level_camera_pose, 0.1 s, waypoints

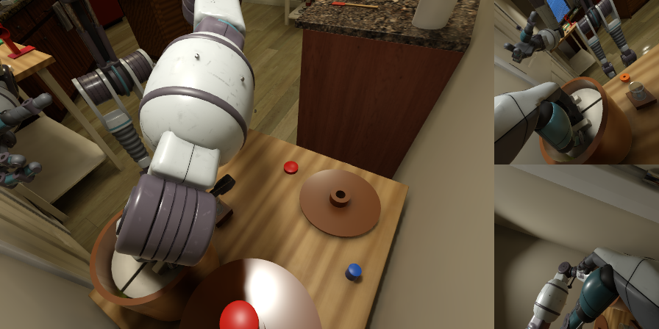R -402 254 317, 97 -21 13, 16 15 -98, 119, tips 21 -14 152, 30 130 154, 6 130 155. L -210 455 164, -6 99 -15, 86 -3 -51, 21, tips 22 -36 153, 35 -77 155, 9 -78 154. Base. Camera 628, -9 77 63, 99 11 0
R399564329597479513516515402119t500500500i500500500m500500500 L447614291494599485586497449021t500500500i500500500m500500500 B500500500

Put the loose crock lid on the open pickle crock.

R400564329597478513516514402119 L447614291495599485586497450029t500503500i499494500m500494500
